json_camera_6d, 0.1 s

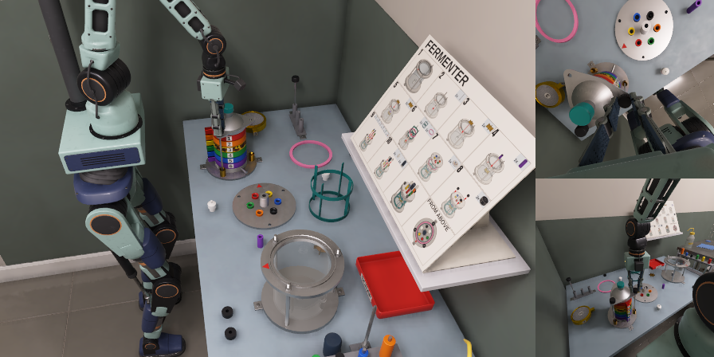R -149 -160 1467, 0 75 67, -18 66 -73, 25. Base. Camera 1065, 0 -75 -67
{"arm": {"position": [-0.149, -0.160, 1.467], "rotation": [0.984, 0.118, -0.136, -0.180, 0.656, -0.733], "gripper": 0.025}, "base": [0.000, 0.000, 0.000]}

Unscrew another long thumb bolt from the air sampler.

{"arm": {"position": [-0.149, -0.161, 1.468], "rotation": [0.988, 0.103, -0.118, -0.156, 0.657, -0.737], "gripper": 0.000}, "base": [0.000, 0.000, 0.000]}
